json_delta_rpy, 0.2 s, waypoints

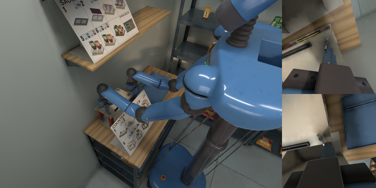R 569 -45 1032, 0 0 -100, -6 -100 0, 0. L 633 194 1031, -1 0 -100, 60 80 0, 0. Base. Camera 53 691 1984, 35 -59 -73, -85 -53 2

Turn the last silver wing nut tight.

{"right": {"position": {"x": 5.0, "y": 26.1, "z": -0.4}, "rotation": {"roll": 0.0, "pitch": 0.2, "yaw": 0.1}}, "left": {"position": {"x": -18.1, "y": -18.4, "z": -0.2}, "rotation": {"roll": -0.2, "pitch": -0.2, "yaw": 0.0}}, "base": {"forward": -0.1, "left": 0.0, "turn_left": 0.0}}
